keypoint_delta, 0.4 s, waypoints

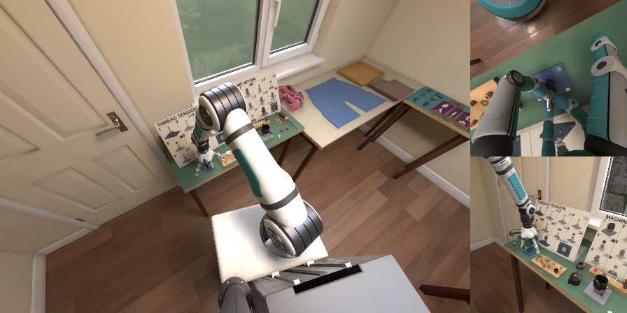R -168 872 517, 0 100 0, -67 0 74, 16, tips 0 -17 132, 97 -31 141, 10 12 132, -9 13 132, -98 -32 140. Camera 906, 0 84 55, 100 0 0

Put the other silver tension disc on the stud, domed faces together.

R500490501507499491492499507t500495500i512496492m503505500r497505500l489497492
